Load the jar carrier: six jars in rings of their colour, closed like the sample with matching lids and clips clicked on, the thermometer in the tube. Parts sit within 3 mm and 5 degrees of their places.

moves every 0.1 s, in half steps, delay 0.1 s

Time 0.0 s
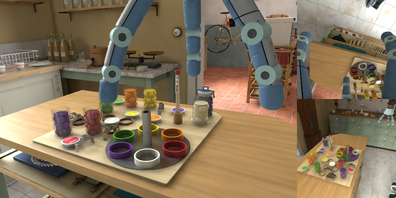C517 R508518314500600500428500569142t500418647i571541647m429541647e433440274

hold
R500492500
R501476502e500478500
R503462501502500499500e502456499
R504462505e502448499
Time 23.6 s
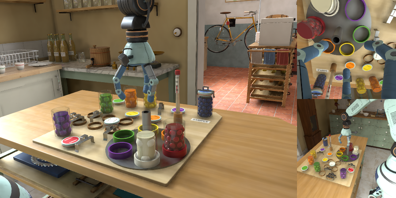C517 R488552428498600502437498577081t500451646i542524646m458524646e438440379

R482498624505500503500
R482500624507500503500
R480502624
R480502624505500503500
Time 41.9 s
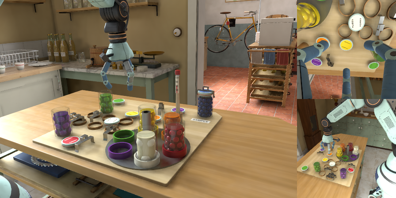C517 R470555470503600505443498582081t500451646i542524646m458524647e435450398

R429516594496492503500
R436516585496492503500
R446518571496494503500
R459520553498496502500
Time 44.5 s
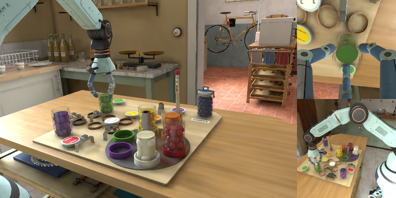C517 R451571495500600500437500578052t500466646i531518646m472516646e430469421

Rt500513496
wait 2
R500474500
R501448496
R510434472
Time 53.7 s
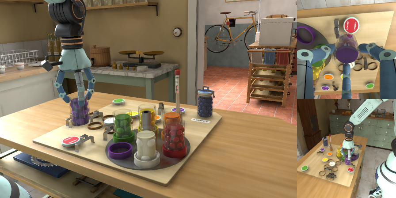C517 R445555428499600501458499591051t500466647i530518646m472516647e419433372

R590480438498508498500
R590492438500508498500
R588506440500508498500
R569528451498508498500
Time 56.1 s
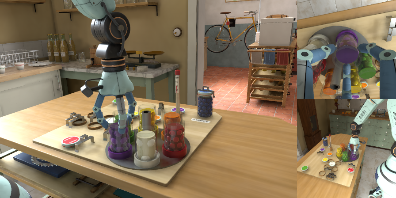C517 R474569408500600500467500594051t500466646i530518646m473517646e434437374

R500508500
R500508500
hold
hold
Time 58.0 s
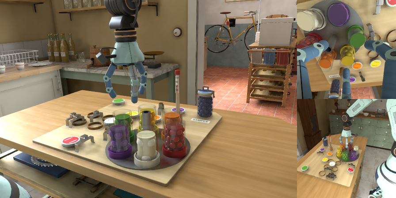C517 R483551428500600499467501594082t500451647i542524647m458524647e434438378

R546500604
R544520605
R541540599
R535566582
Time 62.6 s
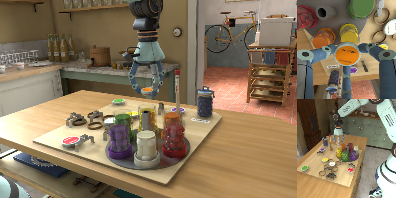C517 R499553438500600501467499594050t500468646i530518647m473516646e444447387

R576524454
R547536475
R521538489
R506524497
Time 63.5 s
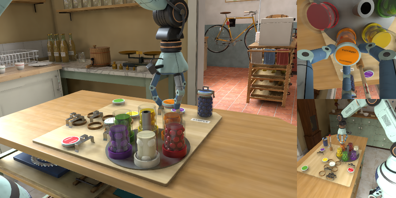C517 R513560429500600500467500594050t500468646i530518647m473516646e454452386

R502504498
R500508498
R500510498
R500510500
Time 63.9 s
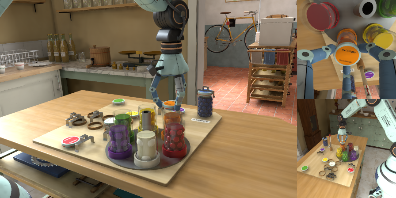C517 R513562429500600500467500594050t500468646i530518647m473516646e455452386

R500510500
R498510500
R500508500
R500508500
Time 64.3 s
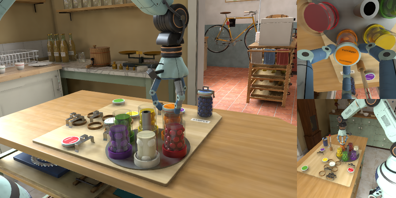C517 R513564429500600500467500594050t500468646i530518647m473516646e455453386

R500508500
R500506500
hold
R500502500
hold
Rt500508498i490493497m508495497
Rt500503499i497497499m503498499
R500500500t500499500i501500500m499501500
Rt500497500i503502500m497502500
R500498500t500495500i504502500m496502500
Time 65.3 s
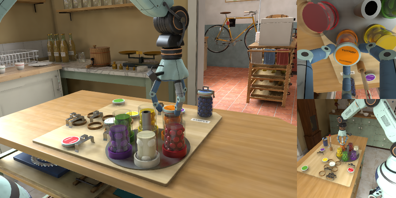C517 R513565429500600500467500594053t500466647i531518647m471517646e456453387

Rt500484500i513508500m485508500
R500492500t500486500i510506500m487507500
R500476500t500490500m490505500
R497460505
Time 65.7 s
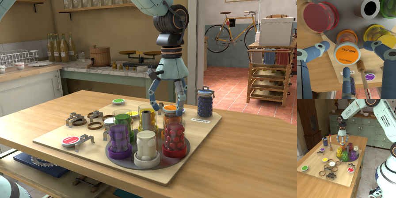C517 R513564429500600500467500594079t500452647i541524647m459524647e455453386

R484452525500496500500
R467454548500490500500
R452476572500486500500
R441500588500482500500
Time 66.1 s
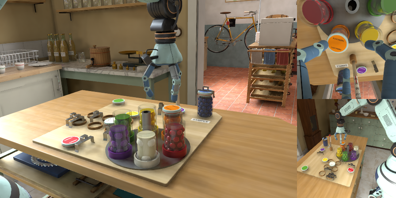C517 R508554436500600500462500593082t500451647i543525647m458524647e451450386

R437514594500480500500
R437520594500482502500
R437526592500482502500
R439534588500482500500
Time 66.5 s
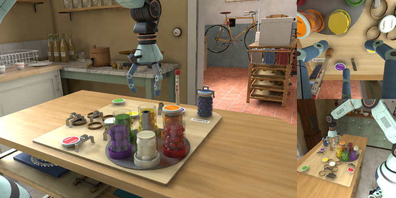C517 R494557457500600499450500586082t500451647i543525647m458524647e447453396

R442546584502484500500
R447558577502484500500
R459568561502488500500
R472568541502492502500
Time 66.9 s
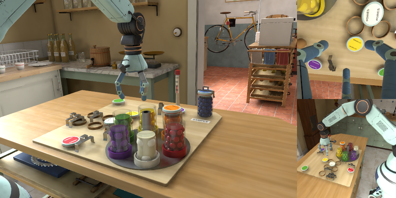C517 R482568475501600499439501579082t500451647i543525647m458524647e444462408

R487556520
R495542507
R498524500
hold
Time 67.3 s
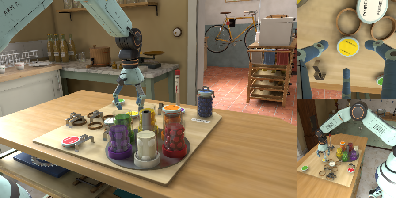C517 R479580479500600500437500578082t500451647i543525647m458524647e444470415

R500500500
hold
R500502500t500505500i496497500m504498500
R498512500
R496522501498498498500t500505500m504498500
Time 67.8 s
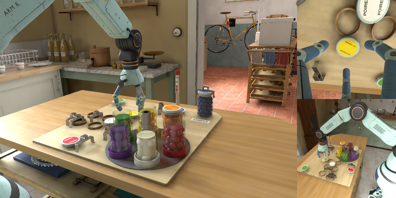C517 R479580479500600500437500578079t500453647i541524647m459524647e444470415

R496526501t500505500i496498500m504498500
R498522502t500505500i495498500m504498500
R500518500t500505500i495498500m504498500
R500514500t500505500i495497500m504498500
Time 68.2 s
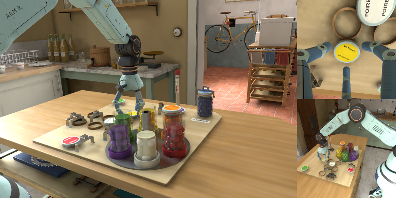C517 R478586479500600499437501577068t500459647i537521647m463521647e445473417

R500508500t500505500i495497500m504497500
R500504500t500505500i495497500m504497500
Rt500505500i495497500m504497500
Rt500501500i499499500m505498500
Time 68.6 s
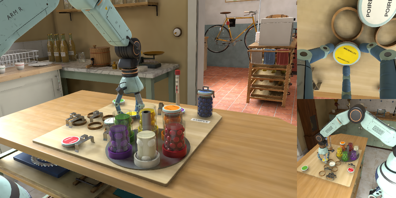C517 R478587479500600499437501577057t500464647i532519647m467518647e445474418

Rt500499500m505498500
Rm505498500
Rm504497500
Rt500503499i496497499m503498499
Rt500508498i491495497m507496497
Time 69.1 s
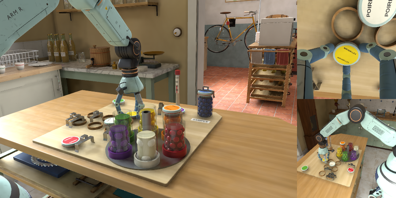C517 R478587479500600499437501577054t500464647i532518647m472516647e445474418

Rt500511497i486492495m511494495
Rt500511497i486492495m512493495
R500500500
hold
hold
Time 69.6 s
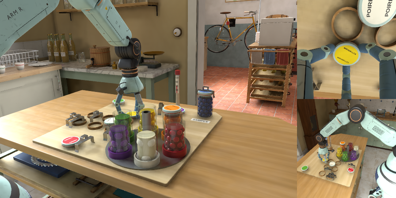C517 R478587479500600499437501577050t500466646i530517646m473515646e445474418

R500474500m512494496
R502444498
R507422479500502500500
R518416457500506500500
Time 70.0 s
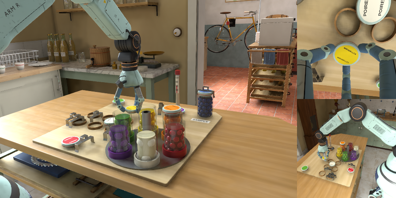C517 R479579478501600499437501577050t500466646i530517646m473515646e444471416

R528418433500510500500
R535430412500512502500
R542438401500512502500
R541446399498514500500
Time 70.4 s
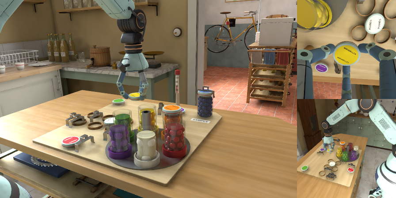C517 R485563462500600501443500582050t500466646i530517646m473515646e443457403

R538466405498514500500
R534488418498510500500
R524510446498506500500
R512526474500504500500
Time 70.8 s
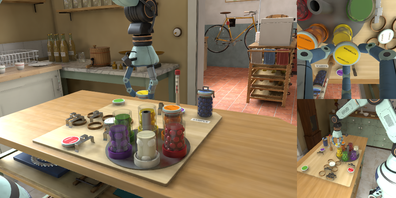C517 R493557443500600500450500587050t500466646i530517646m473515646e443448390

R505522491
hold
hold
hold
R498500500
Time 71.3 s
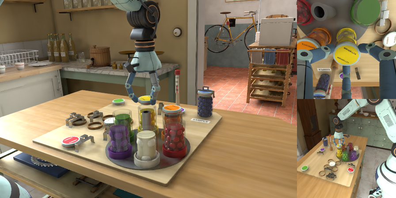C517 R494560441500600500451500587050t500466646i530517646m473515646e445448389

R498504498
R500506498
R500508498
R500508500
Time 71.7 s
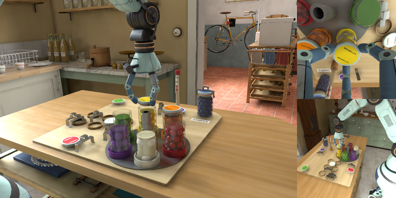C517 R494561441500600500451500587050t500466646i530517646m473515646e445448389

R500508500
R500510500
R500510500
R500510500
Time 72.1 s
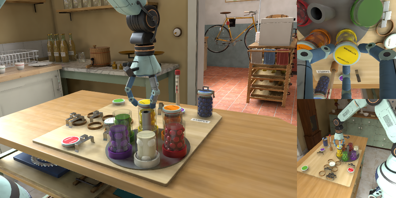C517 R494564440500600500451500587050t500466646i530517646m473515646e446449390

R500508500
R500506500i486493496m512495496
hold
hold
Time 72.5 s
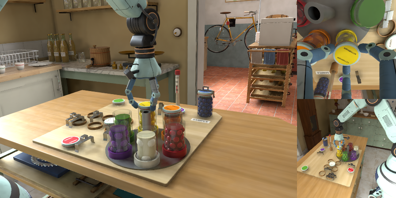C517 R494565441500600500451500587050t500466646i530517646m473515646e446450391

Rt500508498i490495497m509496497
Rt500502499i496498499m503498499
R500498500t500499500i501500500m499500500
R500496500t500496500i503501500m498501500
R500496500t500495500i505502500m496502500
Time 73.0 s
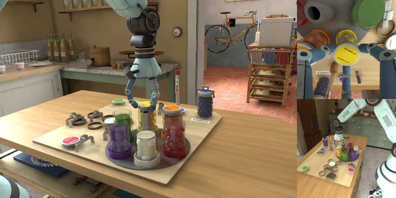C517 R494565441500600500451500587053t500465646i531519647m472516646e446450391

R500492500t500486500i512506500m486508500
R500476500t500489500i509505500m488507500
R496460499498500500500t500493500
R472450492493502497500
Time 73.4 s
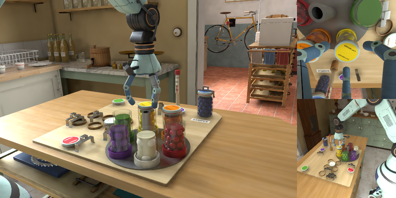C517 R494561441500600500451500587076t500453646i540523647m461522646e445449390

R445452484491506493500
R415472474487508492500
R396496469481508493500
R392510470481508493500
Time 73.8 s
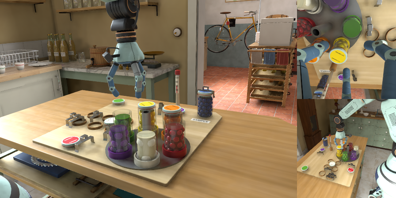C517 R480553436505600492455510589079t500453646i541524647m459523646e436442385

R392518468481510493500
R394524468479510493500
R394530470479508493500
R398542471481508495500
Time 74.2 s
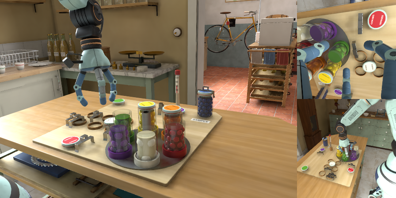C517 R456558428511597476463526589079t500453646i541524647m459523646e425439384

R407556472483508494500
R428566479487508496500
R453568487492504499500
R474560492494502501500
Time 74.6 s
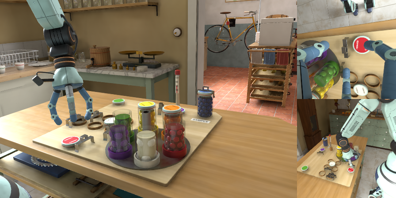C517 R438570423514593465469538587079t500453646i541524647m459523646e420442392

R489542496
R498522498
hold
hold
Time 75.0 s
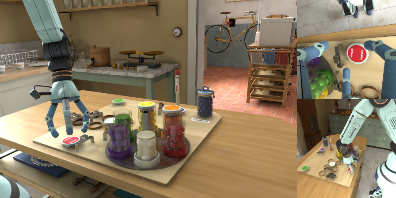C517 R436578422513592463470539587079t500453646i541524647m459523646e420447400

R500500500
R500502500
R500514500
R500524500
R500528502
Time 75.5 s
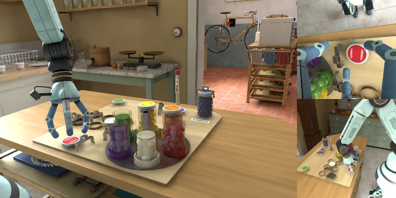C517 R436579422513592463469539587079t500453646i541524647m459523646e420447401

R500526502502500500500
R500520500
R500514500
R500508500
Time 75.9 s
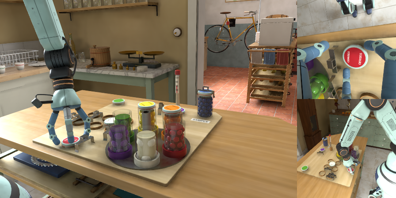C517 R436585422513592464470539587079t500453646i541524647m459523646e421450405

R500504500
hold
hold
Rt500512500i489495500m510494500
Rt500503500i496498500m504498500
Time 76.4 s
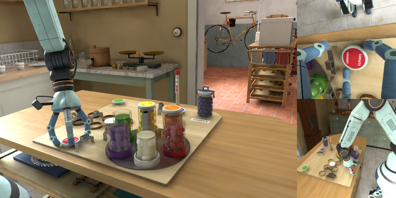C517 R436586422513592464469538587078t500453646i541523646m459523646e421451405

Rt500506499i491495499m509495499
R502502500t500508498i488493497m512494497
Rt500512498i486492497m514493497
R500500500i487494497m512494497
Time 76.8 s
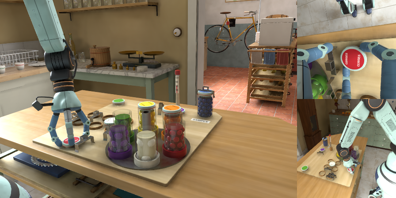C517 R436586422513592464469539587059t500463645i534518646m467518646e421451406

hold
Rm512496498
hold
hold
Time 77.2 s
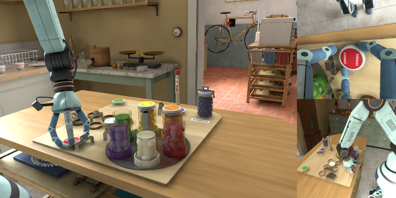C517 R436586422513592464470539587053t500470644i534515646m467515646e421451406

R500494500
R500472500
R500446500t500495502i497503501m503503500
R504418499i496503501m503503500
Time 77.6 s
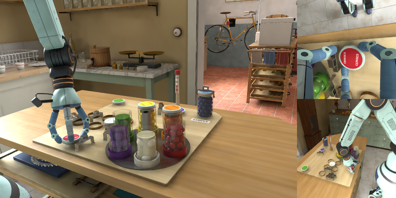C517 R436582422513592464470539587053t500470644i534515646m467515646e421450404

R512400496i495503501m504504501
R545404489500504500500t500498501i494501500m505503500
R584424481498506500500i493500500m506502500
R608444476498508500500i493499499m507500499
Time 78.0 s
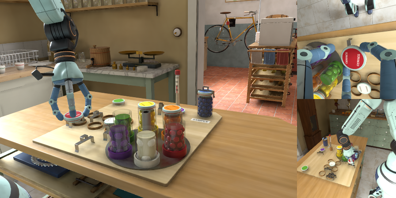C517 R443562420512592464471538588060t500465646i534519648m466520647e420440389

R617462472498508500500i492499499m507499499
R623474471498508498500i491498499m508498499
R623482471500508498500i491498498m509497498
R625486471500506498500i491497498
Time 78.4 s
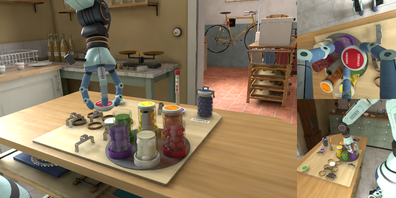C517 R468554414509592463476538589060t500465647i533520648m466521648e427438382

R625490473498506498500i490497497m510496498
R623496473498508498500
R623502471499508496500i489498497m511496498
R611514473499506496500i489498497m512496497
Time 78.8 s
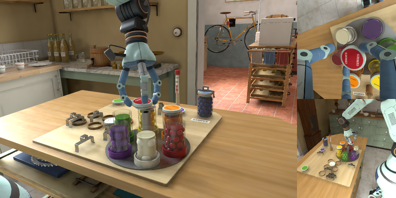C517 R495552408506592462482539590058t500465647i533518647m466519647e439442383

R592524478500504498500m513496497
R561532487i489498497
R533534493500502498500i488498497m514497497
R514522498
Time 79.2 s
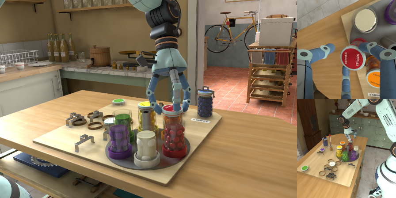C517 R512557404506592462485539591058t500465647i533518647m466518647e451449384

R504508499m515497496
Ri487497497
Rm516497496
Ri486497497m516497496
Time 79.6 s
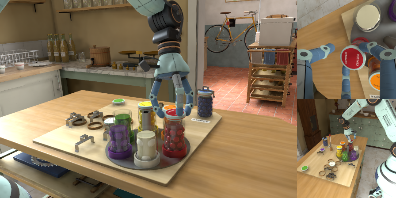C517 R513559403506592462485539591058t500465647i533518647m467517647e453451385

R498500502i485498496m516497496
R497502505496500499500m517497496
R495504505494500499500i484498496
R495506505496500499500m518497496
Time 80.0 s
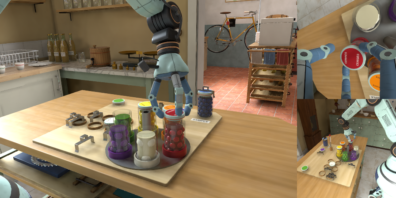C517 R513559404507591460485541590057t500465647i533518647m467517647e453451386

R498508502i483498496m518498495
R500510500
R500510500m519498495
R500508500i482498495
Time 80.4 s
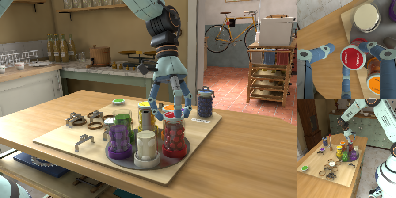C517 R512561404507591459486542590057t500465647i533518647m467518647e453452387

R500508500m519497495
R500510500i481498495m520497495
R500510500
R500500500i480498495
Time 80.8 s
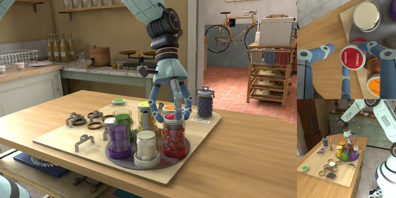C517 R512562405508591459486542590057t500465647i533517647m468516646e454453388

R500498498i479499495m520499495
Rm521499495
hold
Ri478498494m522499495
hold
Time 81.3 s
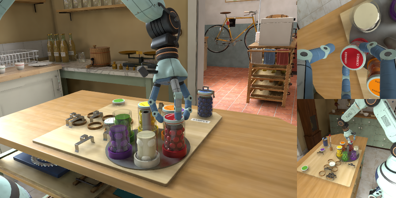C517 R512562404507591459486542590057t500465647i533518647m467517647e454453388

Ri477497494
R500502500m523499494
hold
Ri476497493
Rm524499494
Ri475497493
R500500498
Ri475496492m525500493
R500498500i474496492
